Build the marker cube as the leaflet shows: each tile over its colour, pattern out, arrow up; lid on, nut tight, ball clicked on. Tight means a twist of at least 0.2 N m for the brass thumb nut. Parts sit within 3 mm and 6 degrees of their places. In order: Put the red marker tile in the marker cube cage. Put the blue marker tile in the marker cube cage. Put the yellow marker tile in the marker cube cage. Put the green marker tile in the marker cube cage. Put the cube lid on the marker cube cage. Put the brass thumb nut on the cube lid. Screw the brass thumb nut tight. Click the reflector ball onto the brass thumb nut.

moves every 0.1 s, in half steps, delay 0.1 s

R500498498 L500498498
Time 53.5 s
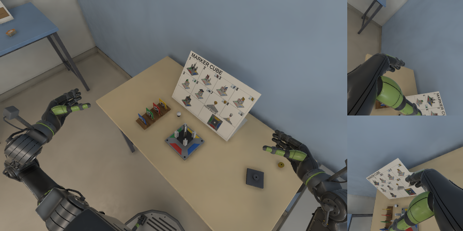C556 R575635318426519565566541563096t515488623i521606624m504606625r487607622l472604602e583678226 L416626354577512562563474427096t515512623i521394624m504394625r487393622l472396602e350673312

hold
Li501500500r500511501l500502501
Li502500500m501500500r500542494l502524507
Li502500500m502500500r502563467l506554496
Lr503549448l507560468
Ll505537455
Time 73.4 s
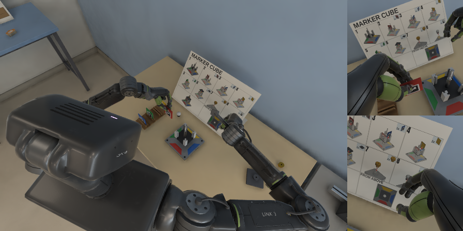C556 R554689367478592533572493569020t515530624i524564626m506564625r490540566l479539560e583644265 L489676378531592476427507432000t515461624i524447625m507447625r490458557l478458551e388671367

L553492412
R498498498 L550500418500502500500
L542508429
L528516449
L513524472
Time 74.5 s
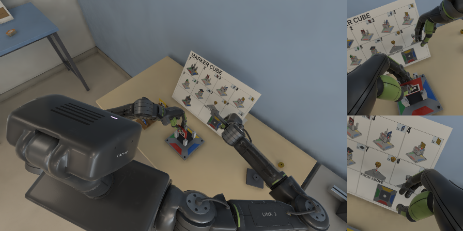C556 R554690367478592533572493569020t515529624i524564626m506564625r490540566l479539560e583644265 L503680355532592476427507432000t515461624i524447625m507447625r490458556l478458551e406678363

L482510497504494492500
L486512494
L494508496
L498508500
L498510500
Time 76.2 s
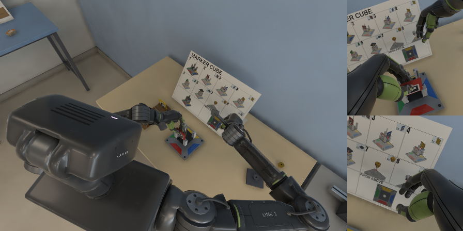C556 R554690367478592533572493569020t515529624i524564626m506564625r490540566l479539560e583644265 L502686355535591478429510430000t515461624i524447625m507447625r490458556l478458551e400682360

L496544498500500502500
L496534498e488504492
L498522498
L498510500
hold
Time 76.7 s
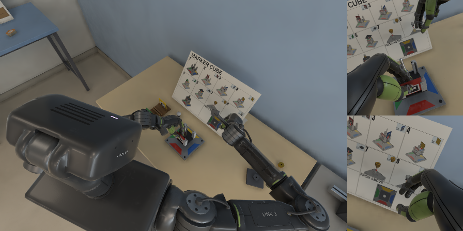C556 R554690367478592533572493569020t515530624i524564626m506564625r490540566l479539560e583644265 L502695355534591478429510430000t515461624i524447625m507447625r490458556l478458551e397684357

hold
Lt501492497i499504498m499504498
L498496498t499500500i500501500m500501500
Lt500502500i500498500m500498500
L498492498t500504500i500496500m500496500
L496472498t500506500i500493500m500493500r500501502l500501501
L494448496t500504500i500494500m500494500r500503503l501503503
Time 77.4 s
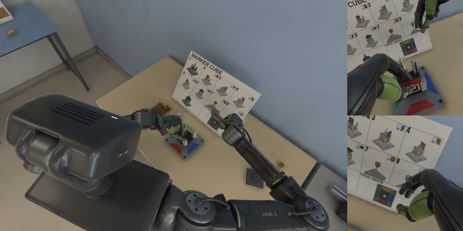C556 R554690367478592533572493569020t515530624i524564626m506564625r490540566l479539560e582644265 L502695355534591478429510430004t515463624i524445626m507444625r490458556l478458551e397684357

L494428496i500497500m500497500r500501506l501502505
R496496500 L492416496r500501504
R480488503 L482418513r500500503l500500502
R460478507 L469432535r500500502l500500502
R434464512 L452464562r500500502
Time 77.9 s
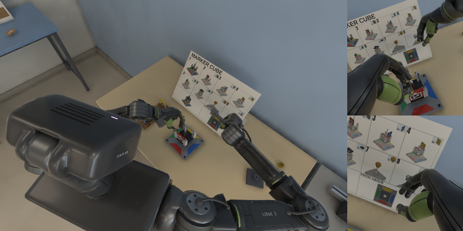C556 R553689367477592533572493569020t515530624i524564626m506564625r490540566l479539560e582644266 L500677355534591478429510430013t515467624i524439626m507439625r490460562l479461556e402678363

R414456517e490510568 L439496582498500500500r500500502l500500502
R405454519e483508585 L431518588r500500502l500500502
R403456519 L429526584r500500502
R400458517 L427530582l501500501
R402464517 L428532580500502500500
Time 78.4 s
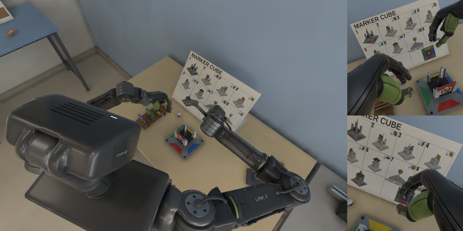C556 R531678372477592533572493569020t515530624i524564626m506564625r490540566l479539560e578647285 L484676376534591477429509430013t515467624i524439626m507439625r490460565l478461559e384673365

R401478519e445508602 L429532582
R399494519 L429530582
R399510519 L428530580
R400526517 L430532578500500502500
R402532517e422524566 L432530578
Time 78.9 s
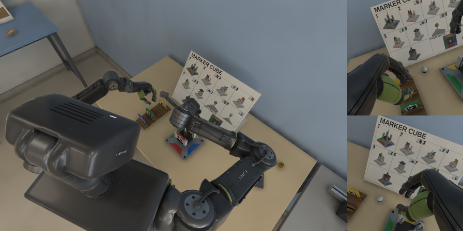C556 R504675377477592533572493569020t515529624i524564626m506564625r490540566l479539560e563652310 L466685398533591476428508431013t515467624i524439626m507439625r490460566l479461559e367668360

R402534517e420520561 L432530578
R406534517e418522551 L432528576
R406538517e417524541 L438526572500500502500
R406538517e415522535 L452520556
R408540515e411518531 L469514535
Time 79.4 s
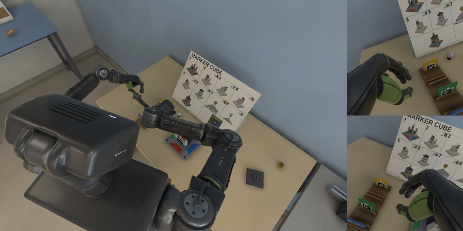C556 R477685383477592533572493569020t515530624i524564626m506564625r490540566l479539560e541658326 L447694420532592476427507432013t515467624i524439626m507439625r490460566l479461559e365665360

R412540513502502500500 L484506514
R420542512
R450540506 L502496498
R480536501
R498520498
